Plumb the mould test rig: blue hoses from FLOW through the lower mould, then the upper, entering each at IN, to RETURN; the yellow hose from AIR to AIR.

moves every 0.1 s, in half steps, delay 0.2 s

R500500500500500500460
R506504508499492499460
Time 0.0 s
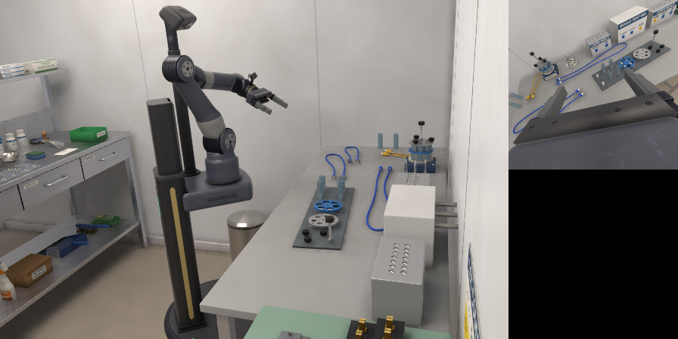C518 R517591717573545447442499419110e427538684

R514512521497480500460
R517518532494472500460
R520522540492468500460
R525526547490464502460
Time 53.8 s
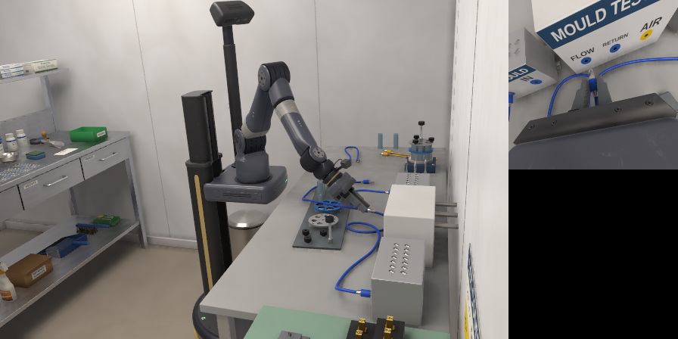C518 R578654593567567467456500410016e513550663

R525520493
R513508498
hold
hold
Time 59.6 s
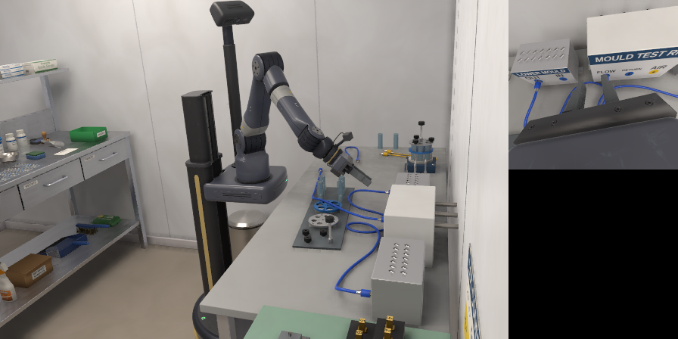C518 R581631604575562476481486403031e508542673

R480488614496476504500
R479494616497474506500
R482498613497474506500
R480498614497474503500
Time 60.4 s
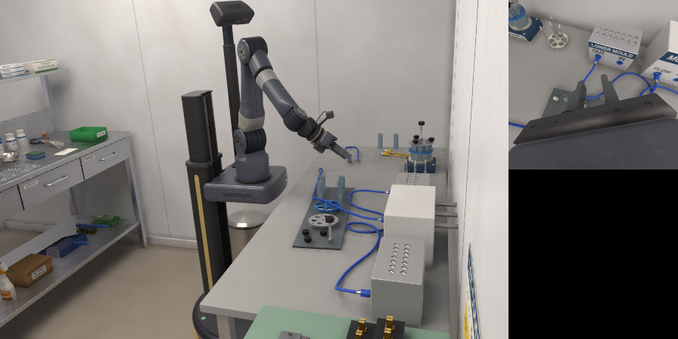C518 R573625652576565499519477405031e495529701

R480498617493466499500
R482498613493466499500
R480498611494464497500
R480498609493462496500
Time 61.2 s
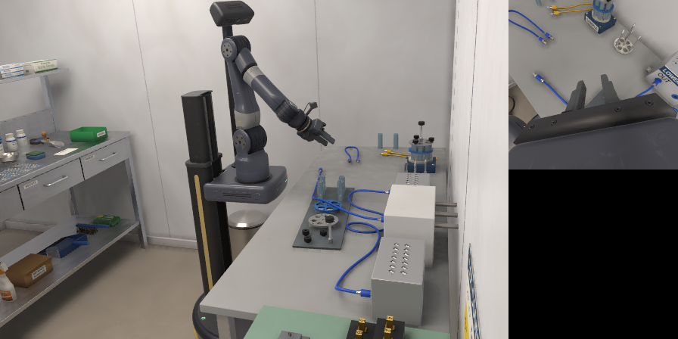C518 R564625701570565529562465430031e479527723

R487522577502462504500
R489532571503462508500
R492546563508464512500
R491556554511468518500
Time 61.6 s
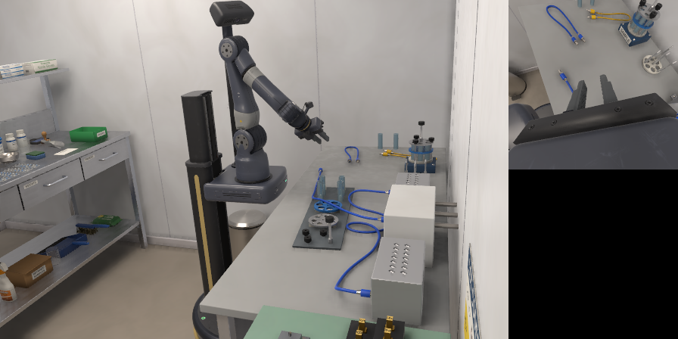C518 R561628719558566547580465450028e477527722

R491566546514470521500
R493572537514474523500
R495582533515474525500
R494584530514476523500
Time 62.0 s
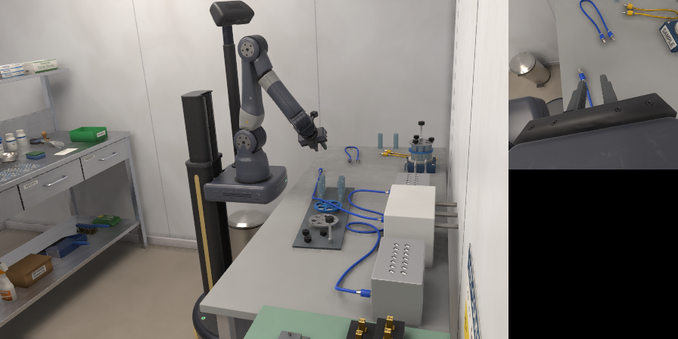C518 R559641731536568564593480469028e496528712

R494572524512482519500
R495554517509486514500
R495528509
R497508503501498501500
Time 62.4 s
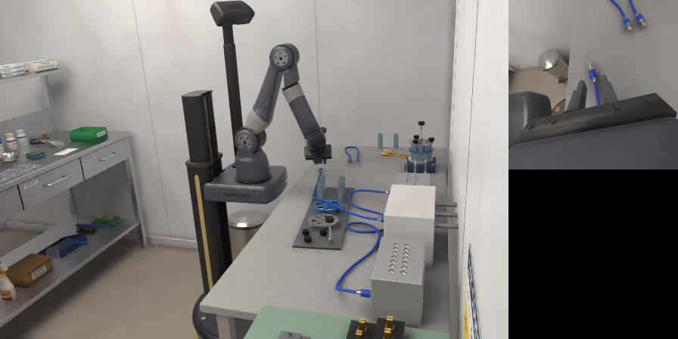C518 R558658737514565575599498483028e525537702

hold
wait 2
R499498499
R500498497
hold
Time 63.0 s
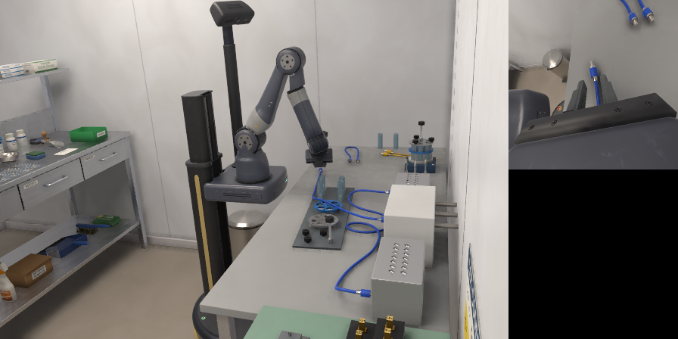C518 R558660738511564576599500486028e531541701

hold
hold
R498508511
R500518524500502500500
R503524532
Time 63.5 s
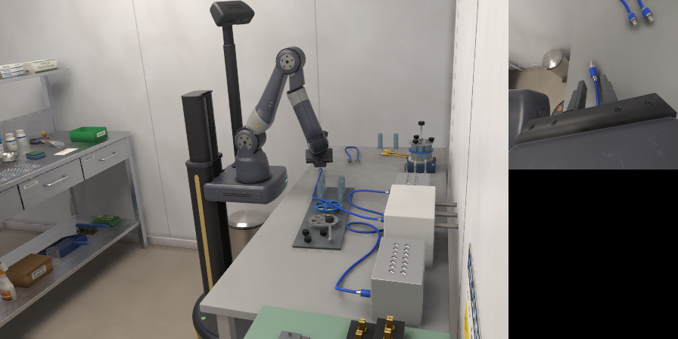C518 R558660737511564576599500486028e531541700

R502524534500502500500
R500522530
R501518523
R502516518
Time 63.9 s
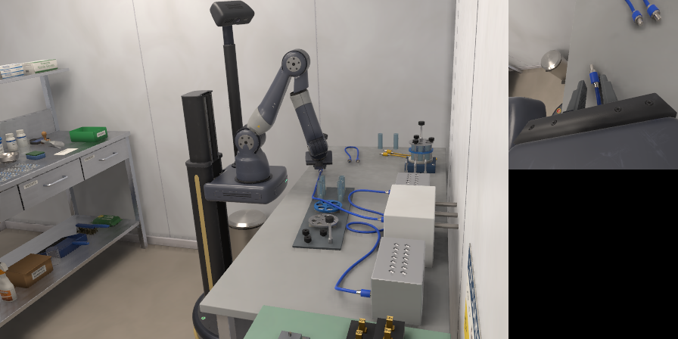C518 R559665744512564576599500484028e536544703

R502514515
R502506510
hold
hold
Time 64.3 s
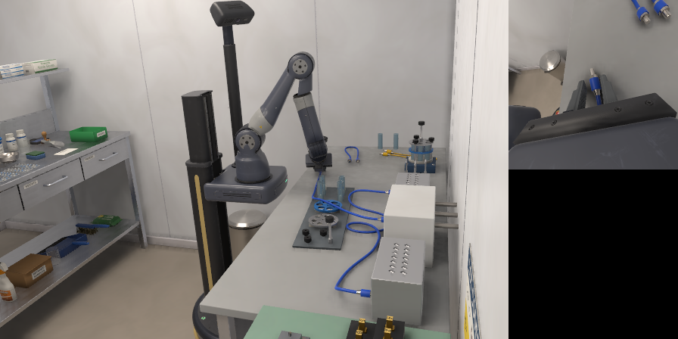C518 R559669748512564576599500484028e541547706

R499500499500500500472
hold
hold
hold
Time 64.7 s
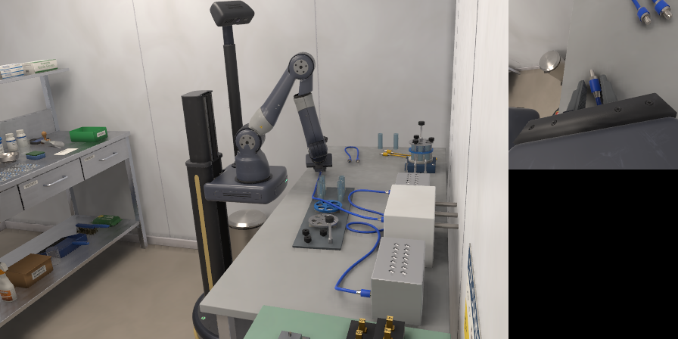C518 R559669749512564576599500484024e541547706

R499494499
R499476499
R498456493499502499500
R497446470496512496500
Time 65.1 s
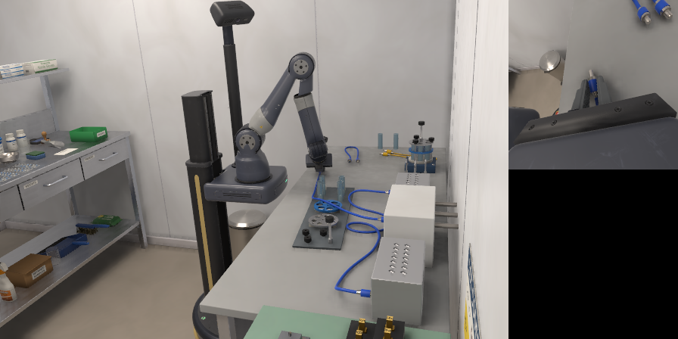C518 R559669749512564576599500484016e541547706

R496448445493524493500
R496456427490530493500
R497466422488532492500
R497472422488534492500
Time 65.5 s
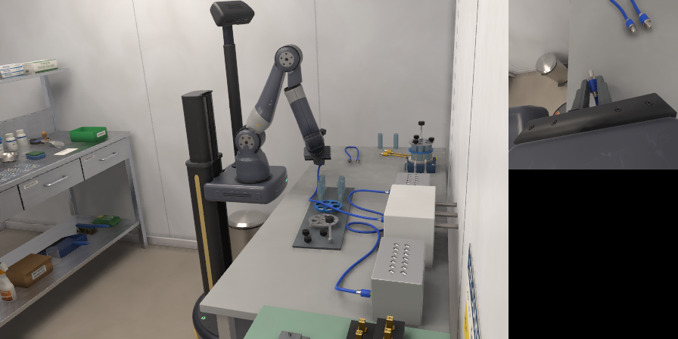C518 R559658743521566572597497475016e527538706

R497472422488536492500
R499474424488536492500
R499474424488536492500
R499476424487536494500
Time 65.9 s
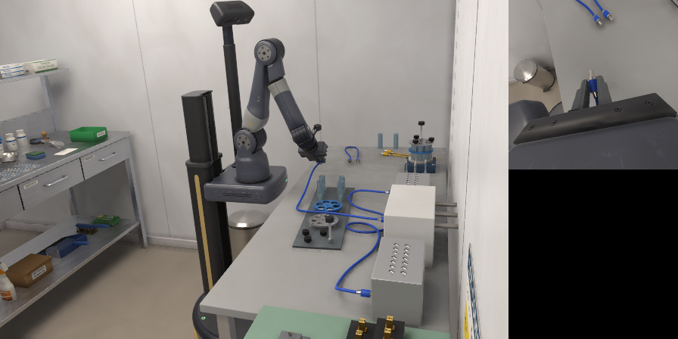C518 R559652726541570558587488452016e509531705

R499474424487536494500
R499474424488536492500
R499474421488536492500
R500474419490536493500
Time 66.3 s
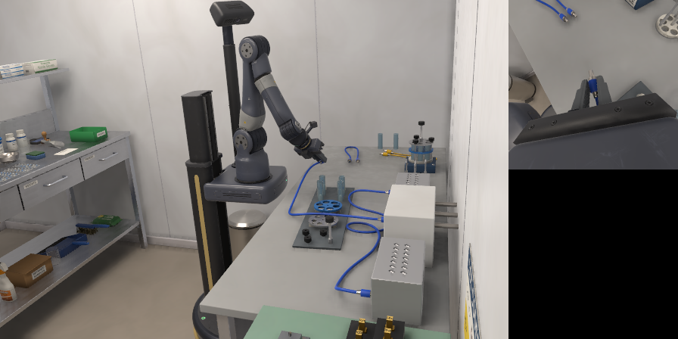C518 R558646709558571539571479432016e496528709

R501472415490536493500
R501470409488536495500
R500470408488536495500
R499470402490538493500
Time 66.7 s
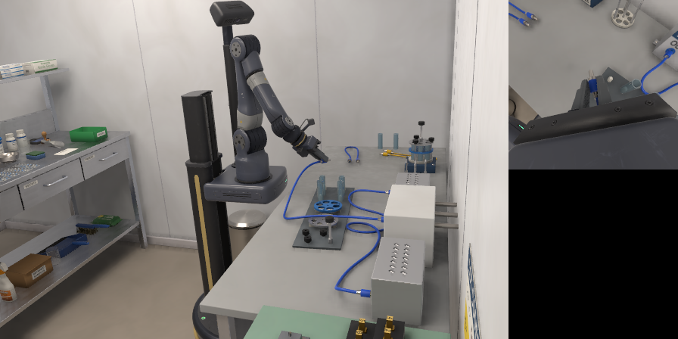C518 R558640692570570516549470418016e488527714

R502470397493538493500
R509472389495538493500
R514478389497536494500
R524494395504532496500
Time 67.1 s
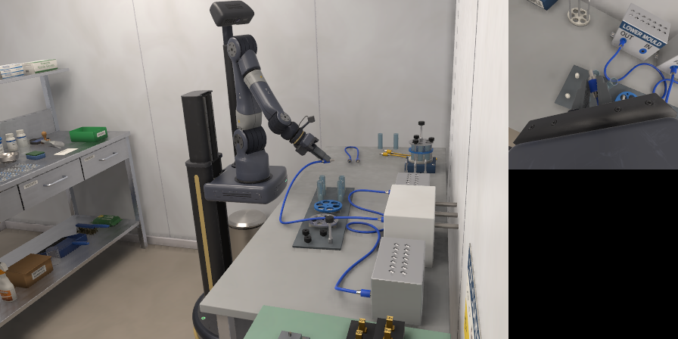C518 R558634670574567491523462410016e485527716

R538510402510528495500
R559526416517524493500
R576532431521522492500
R584538443524522489500
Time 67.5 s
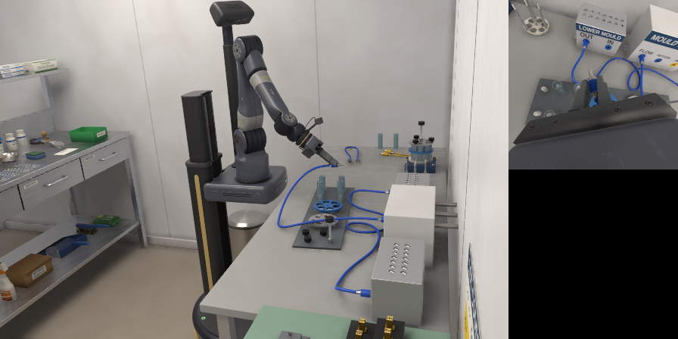C518 R564632648572565475499465406016e493528706

R583546453526522489500
R573562461526522492500
R562578464527524494500
R552578472523520499500
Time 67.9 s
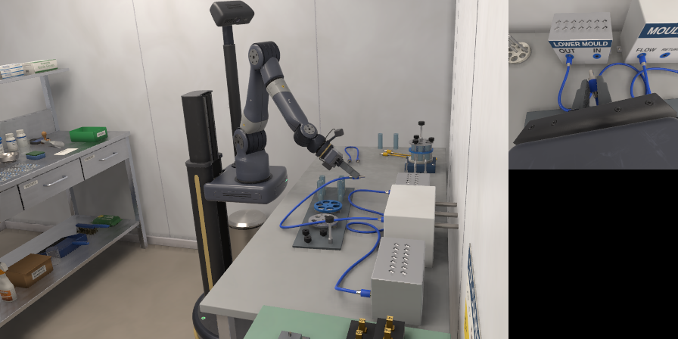C518 R581641634572564474481482403016e508535688

R544564478516516501500
R539546484508510500500
R532530488
R518514495
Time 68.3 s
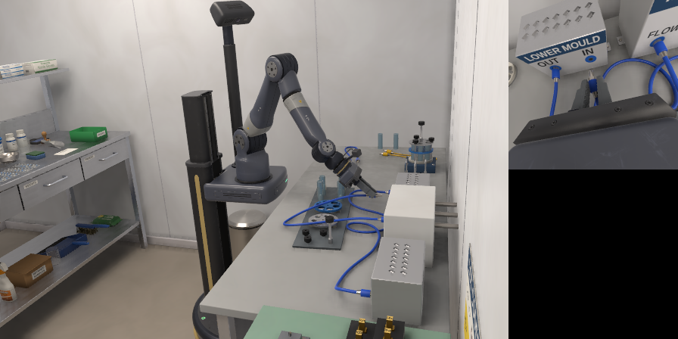C518 R593656627569567474466498406016e522545676

R504504498500500500500
R499498501
hold
R499498501
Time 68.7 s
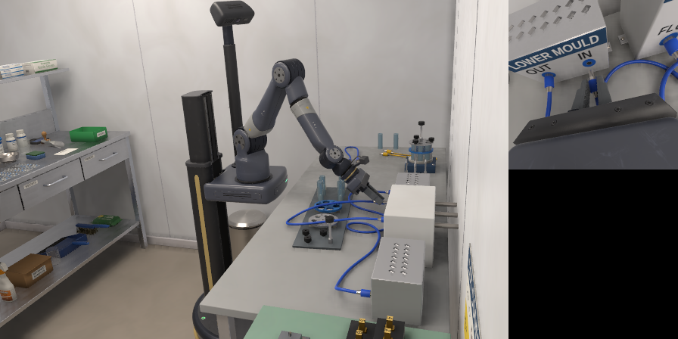C518 R597661625569568474465500406016e526550673

hold
hold
R499500501
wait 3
R506496497
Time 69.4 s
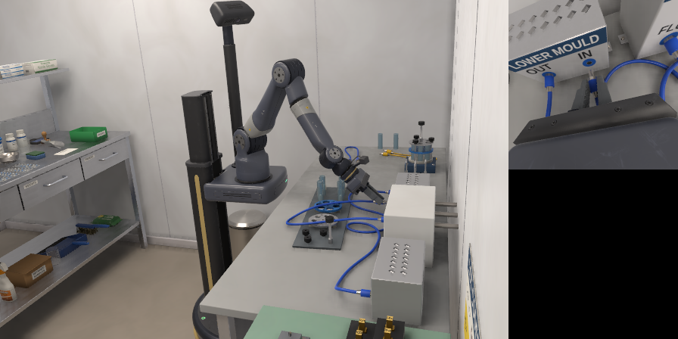C518 R597661625569568474465500406016e526549673

R514496494500502500500
R517496493
R514498496
R512498495
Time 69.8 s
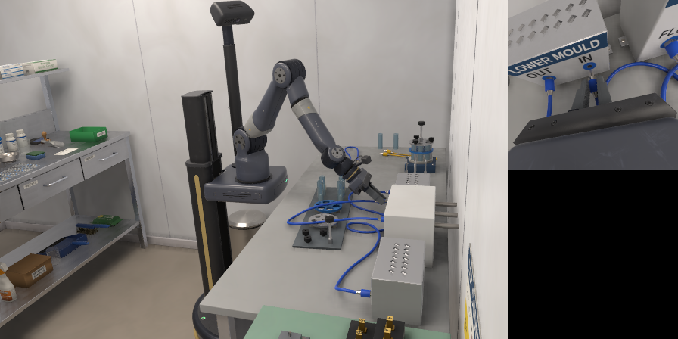C518 R599660624569568473464500407016e527550673

R512498495
R511498497
R511498497
hold
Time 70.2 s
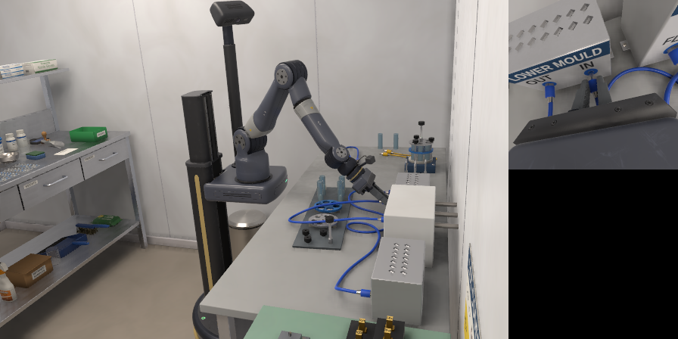C518 R602660623568568473464500407016e528551673

hold
hold
R512498495
R519498493500500497500
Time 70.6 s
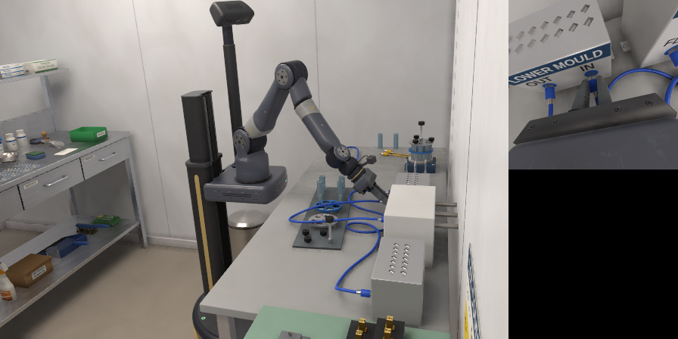C518 R603660623568568473464500407016e528551673

R524498492
R528498490498500496500
R533498487497498494500
R536498487
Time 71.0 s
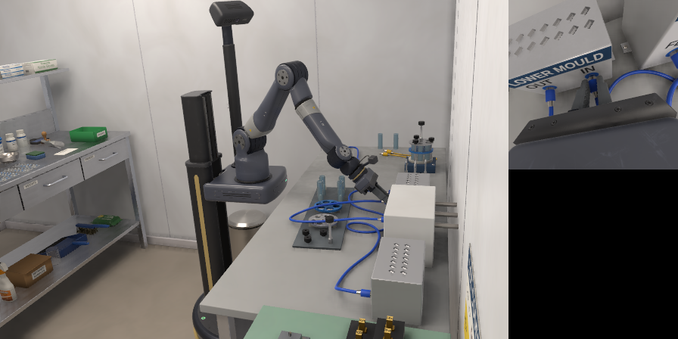C518 R604660623568568473464500407016e529552673

R531496487
R529496489
R521496492
R512498495498500496500
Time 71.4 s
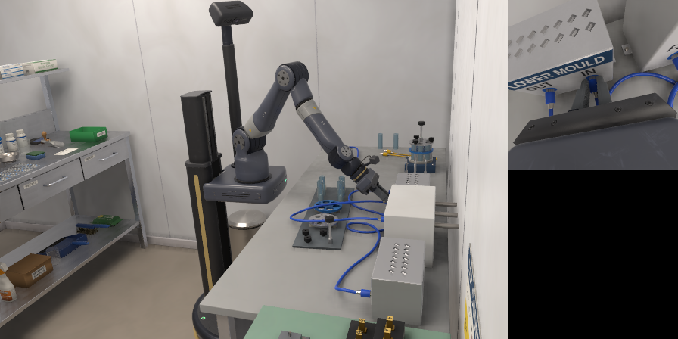C518 R605660622568568474464500407016e530553673

R503498500500500497500
R496498502
R494498503
R494498503500500500500
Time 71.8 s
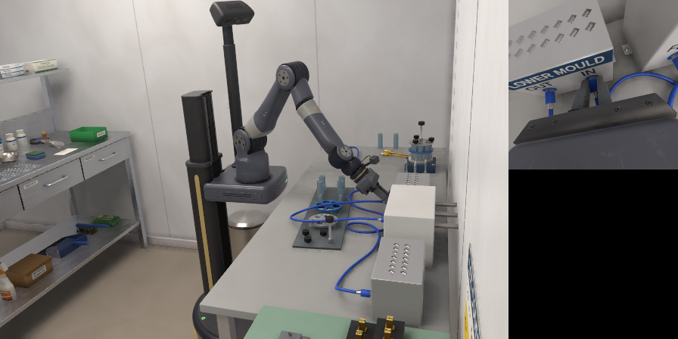C518 R605660622568568474464500407016e530552673

hold
hold
R494498503500500500515
hold
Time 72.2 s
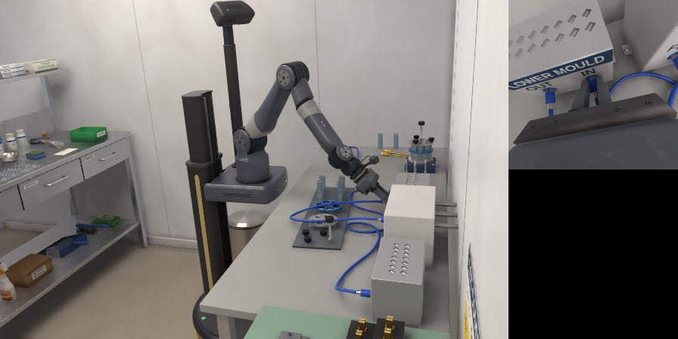C518 R605660622569568474464500407016e529552673

hold
hold
R496496502
R485484505
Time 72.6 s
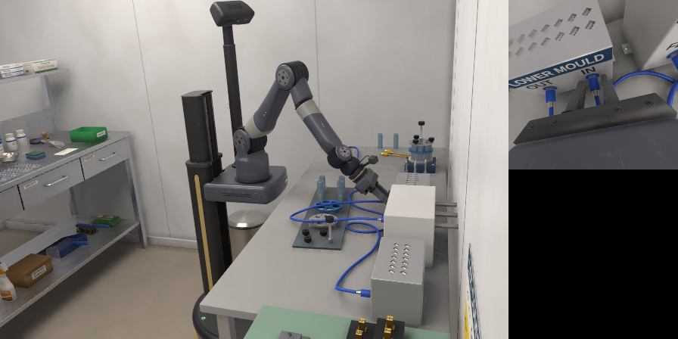C518 R604660623569568474464500407031e529552673

R472468513
R464448524500506500500
R466432537500512500500
R481426553501520499500
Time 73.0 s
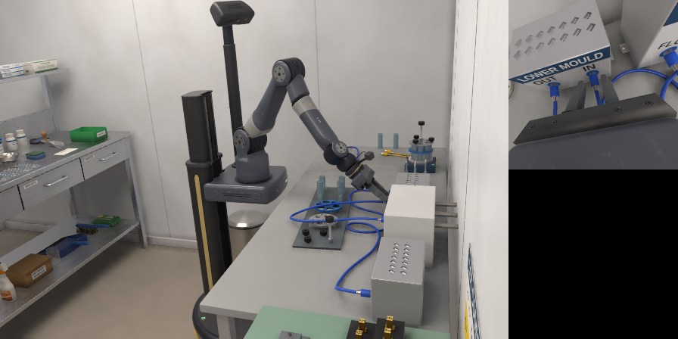C518 R600655624568568473464500407031e526549675

R496430570501524499500
R506450586504524501500
R506472597507522504500
R507488603509520505500
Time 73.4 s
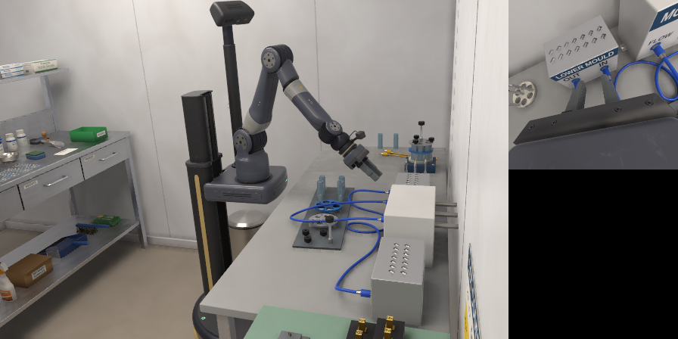C518 R597640637564568463450501413031e517537690

R508496604509518505500
R507500606507516504500
R505500605507514504500
R507500606506514505500
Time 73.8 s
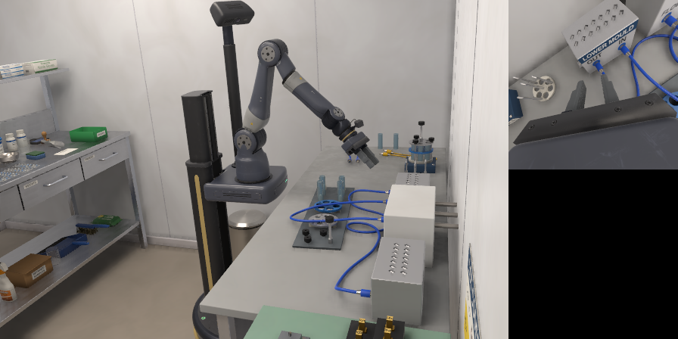C518 R599638660555572459437504422031e514533704

R507502606506514505500
R508500604506514505500
R507500606504514504500
R507500606503514503500
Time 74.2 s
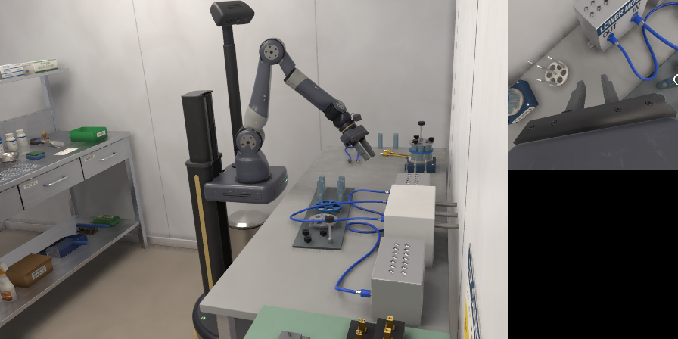C518 R600638683548576456429504430031e514532713

R507500603503516503500
R508500602503516503500
R507500603504518501500
R507500603503520500500
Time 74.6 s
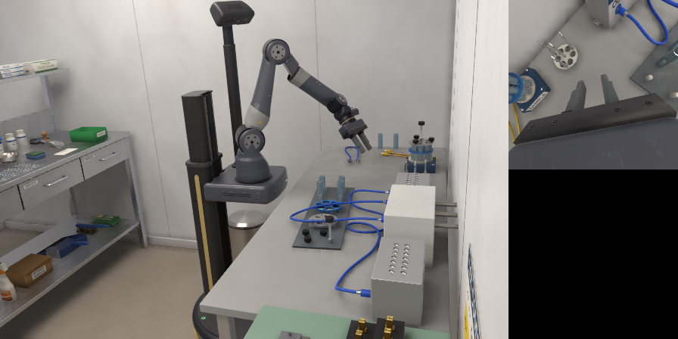C518 R602638706541578452421504439031e518533722

R507500603501520501500
R507500603503522500500
R507500603504524498500
R507500603504524498500
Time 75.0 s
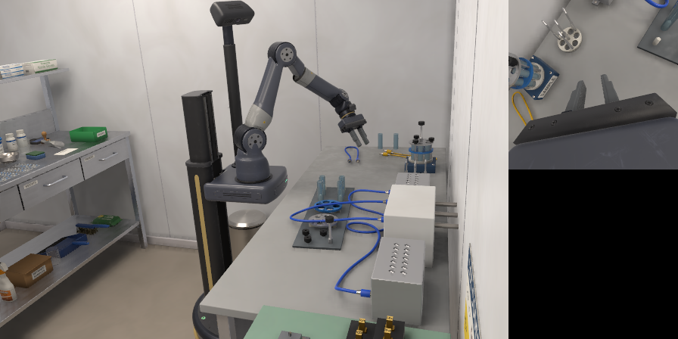C518 R604638729532578447412504452031e524537733

R507502603504526498500
R505508602503530500500
R505516599503534500497
R505530590501534501500
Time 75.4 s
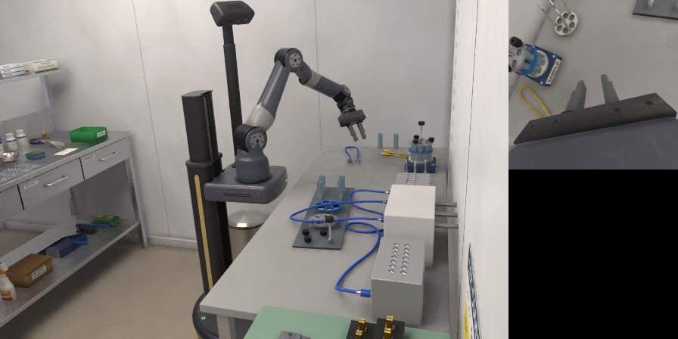C518 R605638752522579444405506470031e531545745

R505544580502534504500
R505558569500536506500
R504568558497536506500
R502560542497528506500
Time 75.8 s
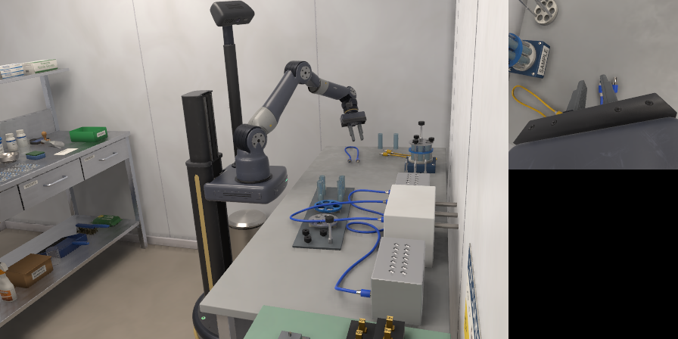C518 R607646772505580440400504496028e541560759

R500544527499518504500
R499522513500510500500
hold
R499498499
